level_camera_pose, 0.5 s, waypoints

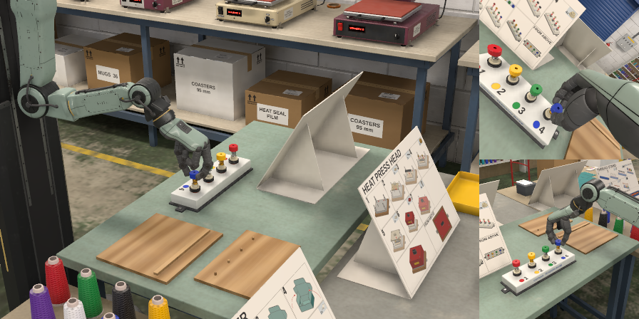R -145 890 1769, 0 100 0, 94 0 -34, 19, tips 19 37 148, 31 75 150, 8 75 150, -14 51 68. Base. Camera 988, -1 43 90, 100 2 0
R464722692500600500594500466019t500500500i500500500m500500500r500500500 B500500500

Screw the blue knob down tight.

R464722692500600500595500470022t500498500i500502500m500502500r500499500
